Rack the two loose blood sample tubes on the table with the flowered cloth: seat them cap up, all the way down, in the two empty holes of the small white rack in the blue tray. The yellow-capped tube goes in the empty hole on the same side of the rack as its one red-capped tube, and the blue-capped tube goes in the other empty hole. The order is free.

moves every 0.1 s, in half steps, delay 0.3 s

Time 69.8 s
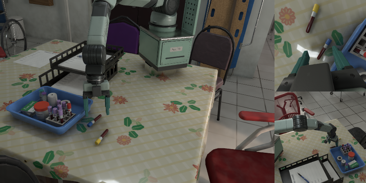C530 R466634433504598479404499474069e474532512

hold
hold
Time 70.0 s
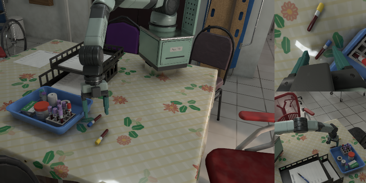C530 R465635432507598482408500462069e473536512

R500502500
R500510500502498501500
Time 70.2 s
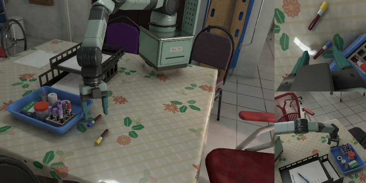C530 R465636432509598484411500454069e473538512

R500518500502498501495
R500524500500498500500
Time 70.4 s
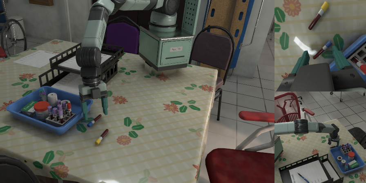C530 R465636432509598484411500454069e473539512

R499526502500498500500
R500522500500498500500
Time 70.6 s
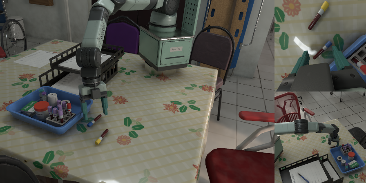C530 R465637432509598484412500453069e473539511

R500516500
hold
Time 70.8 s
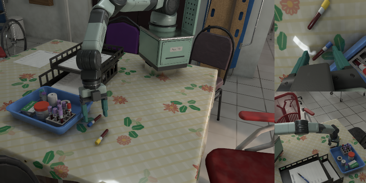C530 R465639432509598485412500452064e474541511

R502516501501500498460
R503514500501500498460
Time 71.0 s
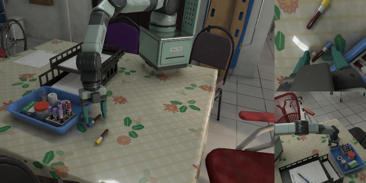C530 R464640432508598484412500452064e474542511

R509514505503498497460
R509516508504498498463
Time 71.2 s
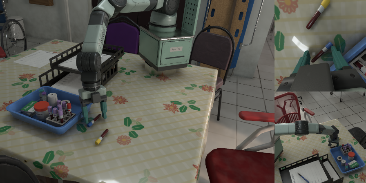C530 R464641432508598484412499452064e474542511

hold
hold
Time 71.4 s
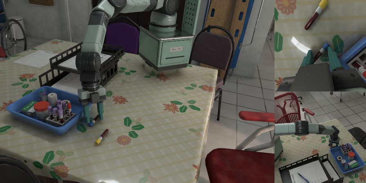C530 R463640431507598482412498452037e474542511

hold
hold
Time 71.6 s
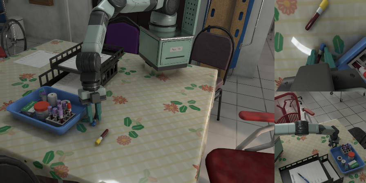C530 R464641431508598482412498452024e473542511

hold
hold
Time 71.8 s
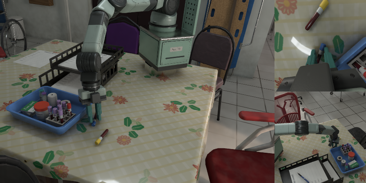C530 R464641431507598482412498452024e474542511

hold
hold
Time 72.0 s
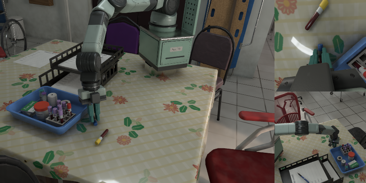C530 R464641431508598482412498452011e474542511

R512506510
R518494518
R533480539e485456524
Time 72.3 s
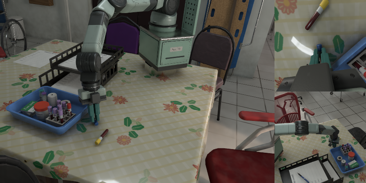C530 R464641432508598483412498452010e474542511

R542468555e481428534
R556472570
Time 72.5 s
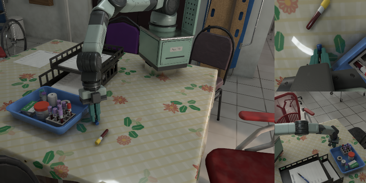C530 R465641433508598484413499452010e474542511

R562484575
R562498575
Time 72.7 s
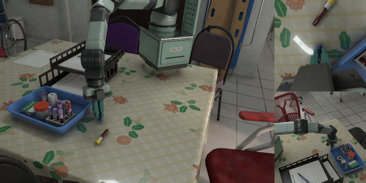C530 R469638437508598484412499452010e472537513

R553508567501500498500
R542518549
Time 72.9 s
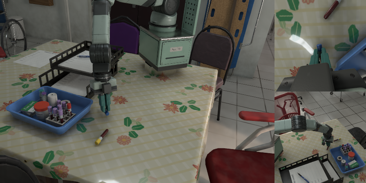C530 R475636445508598484412499452010e471528517

R528522535
R517520520
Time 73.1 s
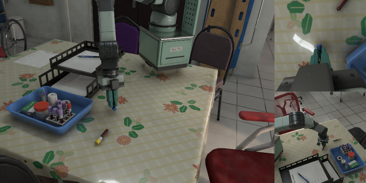C530 R481636453508598484412499452010e472521519

R508514509
R503506503
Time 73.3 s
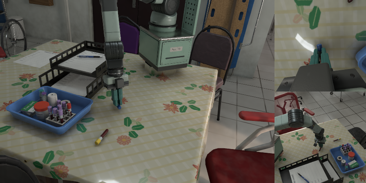C530 R485638457508598484412500452010e474517519

R502502501500500500514
R500500500500500500511
